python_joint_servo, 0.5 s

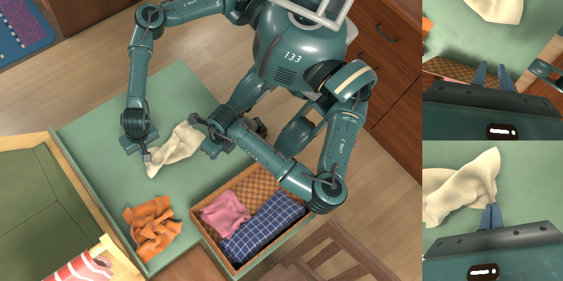R joints 93 15 -103 67 -83 80 -37, 555 -73 14, 0 0 -100, 100 -4 0, 2. L joints 96 35 -87 112 98 -94 -2, 395 102 110, -1 -1 -100, -98 -18 1, 26. Torso joints 248. Base. Camera 734 437 1212, -28 -31 -91, -79 61 4
right.servo_j([1.615, 0.263, -1.795, 1.170, -1.444, 1.390, -0.641])
right.gripper.move(0.002)
left.servo_j([1.675, 0.613, -1.510, 1.961, 1.704, -1.646, -0.034])
left.gripper.move(0.026)
torso.move(0.248)
base.move(0.000, 0.000, 0.000)

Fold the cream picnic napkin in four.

right.servo_j([1.628, 0.284, -1.793, 1.191, -1.440, 1.402, -0.640])
right.gripper.move(0.000)
